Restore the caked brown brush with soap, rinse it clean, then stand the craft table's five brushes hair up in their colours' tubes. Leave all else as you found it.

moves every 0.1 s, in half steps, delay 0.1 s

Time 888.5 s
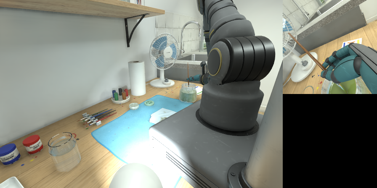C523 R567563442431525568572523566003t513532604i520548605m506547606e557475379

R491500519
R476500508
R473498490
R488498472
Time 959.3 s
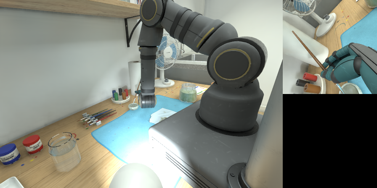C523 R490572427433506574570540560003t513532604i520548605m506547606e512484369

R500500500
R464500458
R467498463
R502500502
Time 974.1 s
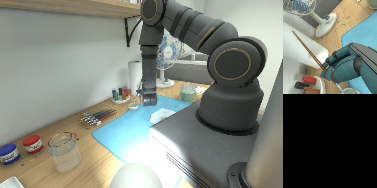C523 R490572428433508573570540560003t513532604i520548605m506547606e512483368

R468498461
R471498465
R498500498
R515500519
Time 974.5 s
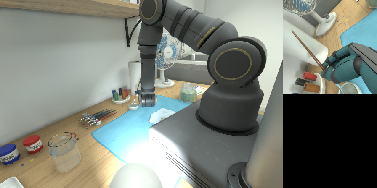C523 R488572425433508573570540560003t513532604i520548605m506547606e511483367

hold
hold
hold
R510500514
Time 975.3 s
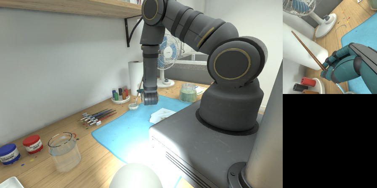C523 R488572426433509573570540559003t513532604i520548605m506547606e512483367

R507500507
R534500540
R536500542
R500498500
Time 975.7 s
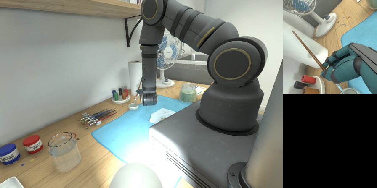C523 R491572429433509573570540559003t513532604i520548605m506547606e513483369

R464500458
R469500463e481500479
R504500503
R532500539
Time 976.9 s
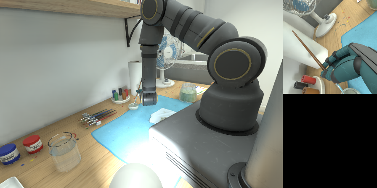C523 R491572429433509573570540559003t513532604i520548605m506547606e512483368

R464498458
R467498463
R502500502
R534500540
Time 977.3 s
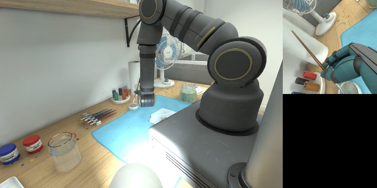C523 R487572424433509573570540559003t513532604i520548605m506547606e511483366

R538500544
R500500500
R464500456
R468500461
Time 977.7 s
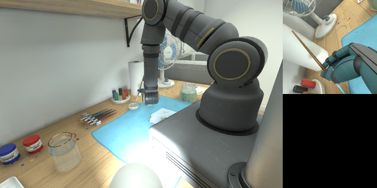C523 R489572426433509573570540559003t513532604i520548605m506547606e512483367

R502498502
R534500540
R538500544
R500500500
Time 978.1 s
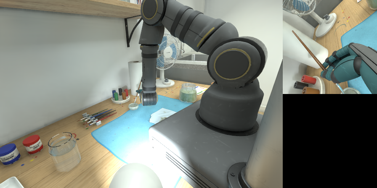C523 R490572428433509573570540559003t513532604i520548605m506547606e512483368

R464500456
R467500463
R502500502e497500495
R532500539e510500512
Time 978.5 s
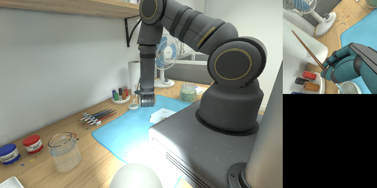C523 R488572425433509573570540559003t513532604i520548605m506547606e511483367

R538498542e512500514
R500498500
R466500458
R467500463
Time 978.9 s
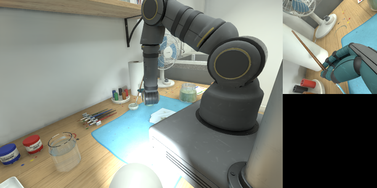C523 R490572428433509573570540559003t513532604i520548605m506547606e512483368

R502500502
R532500539
R538500544
R500500500
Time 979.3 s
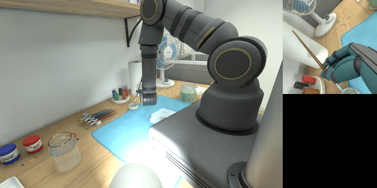C523 R491572429433509573570540559003t513532604i520548605m506547606e512483368

R466500456
R468500461
R502498502
R534498542
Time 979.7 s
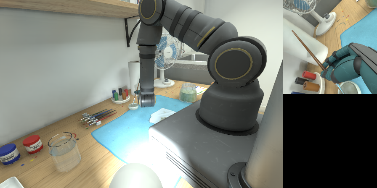C523 R488572424433509573570540559003t513532604i520548605m506547606e511483366

R538500544
R500500500
R464500456
R467500463
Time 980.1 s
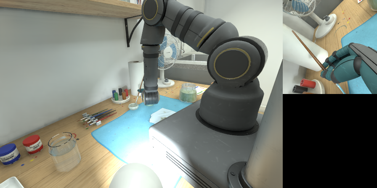C523 R489572426433509573570540559003t513532604i520548605m506547606e511483367

R502498502
R534500540
R538500544
R502500502
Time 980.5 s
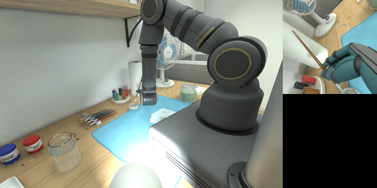C523 R491572429433509573570540559003t513532604i520548605m506547606e512483368

R467500463
R469500463
R499498496
R516500517
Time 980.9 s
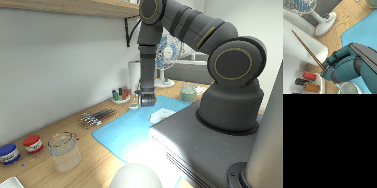C523 R487572424433509573570540559003t513532604i520548605m506547606e511483367

hold
R503500505
hold
hold
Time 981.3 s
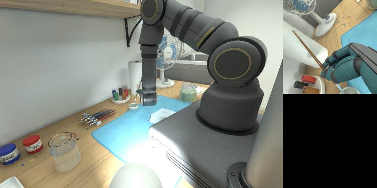C523 R489572426433509573570540559003t513532604i520548605m506547606e512483367

R503490505
R505478507498498500500
R514460514496496499500
R527446522494494499500
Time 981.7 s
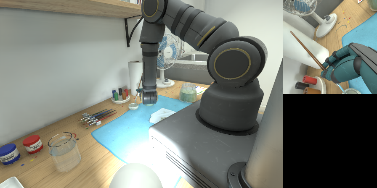C523 R490569427432510573569540560003t513532604i520548605m506547606e514480367

R545436535494494497500
R563432548495492495500
R579436555495492495500
R592444559497494495500
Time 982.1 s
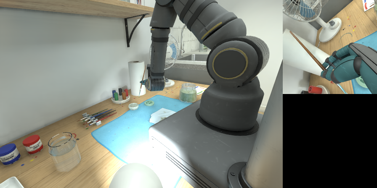C523 R498559433429514570568541561003t513532604i520548605m506547606e522471364

R599452556497494493500
R605458551499496492500
R608460545499496492500
R614464538499496492500
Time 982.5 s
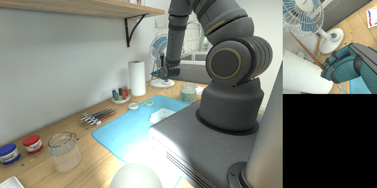C523 R517550444428518567567539563003t513532604i520548605m506547606e537463362

R615466530501496492500
R618470522502496490500
R618476512504498488500e537492494
R619480502504498486500
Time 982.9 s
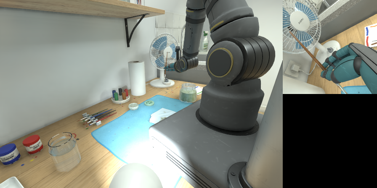C523 R535545448427521565568535564003t513532604i520548605m506547606e544461361

R615486489506500487500
R610490481508500485500
R595498474508500485500
R579502472508500485500
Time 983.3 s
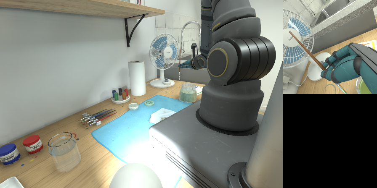C523 R558543445429525566571525566003t513532604i520548605m506547606e551461361

R554506476506500489500
R533508483503500492500
hold
R504502499500502498500
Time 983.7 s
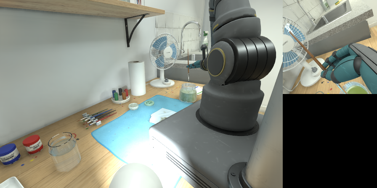C523 R566544441431527567572519567003t513532604i520548605m506547606e554461362

hold
hold
hold
R500510500498500500500
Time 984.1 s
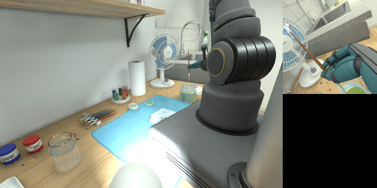C523 R566544441431527567572519566003t513532604i520548605m506547606e553461362

R500524500496500501500
R500546498
R500564498496500501500
R500576498
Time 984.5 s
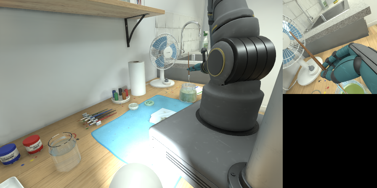C523 R566551441431528567572521566003t513532604i520548605m506547606e554465368

R500576500
R500560500
R502542500
R508522501e497520520
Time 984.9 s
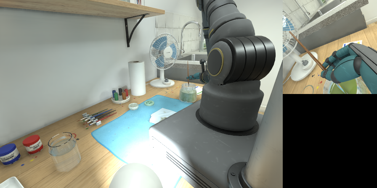C523 R566562441431529566572521566003t513532604i520548605m506547606e554473377

R514508502
R504502513
R491498521
R476500508
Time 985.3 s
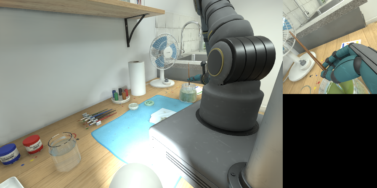C523 R567563443431529567572521566003t513532604i520548605m506547606e554475379

R472500488
R488500472
R511498471
R528500490
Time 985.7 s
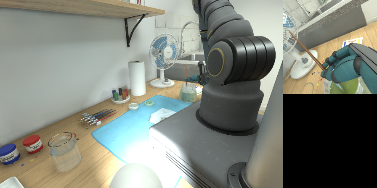C523 R564563440431529567572521566003t513532604i520548605m506547606e553474378

R531500511
R512500528
R489500531
R472500514
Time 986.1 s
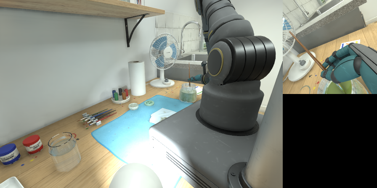C523 R567563443431529566572521566003t513532604i520548605m506547606e554475379

R469500489
R488498472
R511498469
R528500488
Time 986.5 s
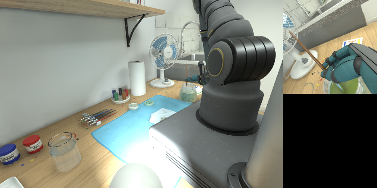C523 R565563439431529567572521566003t513532604i520548605m506547606e554474378

R530500513
R510500530
R489500531
R470500512e480498499
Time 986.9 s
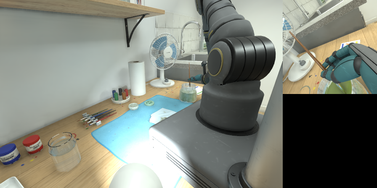C523 R567563443431529566572522566003t513532604i520548605m506547606e555475379

R469500489e481494495
R488498472e491492495
R511498471
R528500490
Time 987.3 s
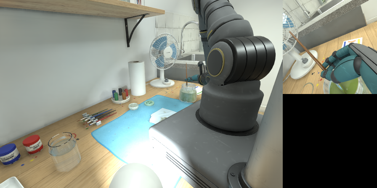C523 R565563439431529567572521566003t513532604i520548605m506547606e553474378

R530500513
R512500528
R489500531
R470500512
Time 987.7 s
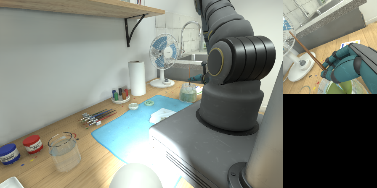C523 R568563442431529566572521566003t513532604i520548605m506547606e554475379

R469500489
R486498472
R511498471
R528500488
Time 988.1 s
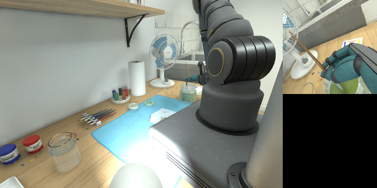C523 R564563440431529567572521566003t513532604i520548605m506547606e553474378

R531500511
R512500528
R489500533
R472500514
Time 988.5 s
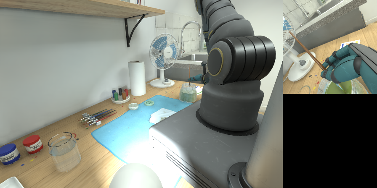C523 R567563443431529566572521566003t513532604i520548605m506547606e554475379

R469500491
R488500484
R510498489
R517490497
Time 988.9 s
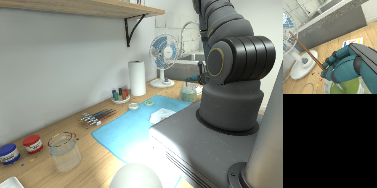C523 R565563441431529567572521566003t513532604i520548605m506547606e553474378

R510478500
R502456500e491466466
R498436502
R500424502
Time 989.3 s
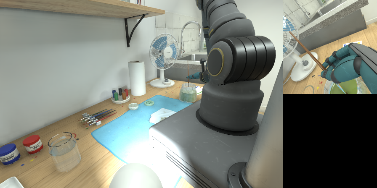C523 R566557441431529567572521566003t513532604i520548605m506547606e553469373

R500424500
R500438500
R498456500
R500476500
